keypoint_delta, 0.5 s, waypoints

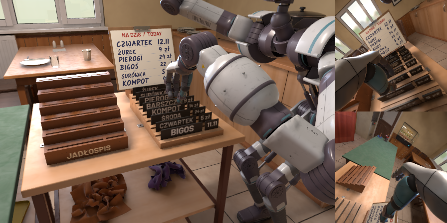R -157 -56 1051, 0 100 0, -95 0 -30, 119, tips 21 -14 152, 30 130 154, 6 130 155. L 36 328 843, -8 99 15, 45 17 -88, 24, tips 21 -36 153, 34 -80 155, 9 -80 154. Base. Camera 454, 0 42 91, 100 -1 0

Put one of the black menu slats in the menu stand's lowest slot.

R501500500499500500499499500t500500500 L502516543505501491506501502t500500500i500499500m500499500 B500500500
